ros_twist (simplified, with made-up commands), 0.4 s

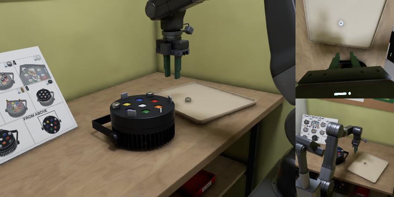R 551 -103 145, 0 0 -100, -100 2 0, 33. Base. Camera -49 677 414, 64 -69 -34, -74 -67 -4

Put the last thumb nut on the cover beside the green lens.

twist: {linear: {x: 0.005, y: -0.080, z: -0.030}, angular: {x: 0.00, y: -0.01, z: 0.73}}
gripper: {position: 0.033}
cmd_vel: {linear: {x: 0.000, y: 0.000}, angular: {z: 0.000}}
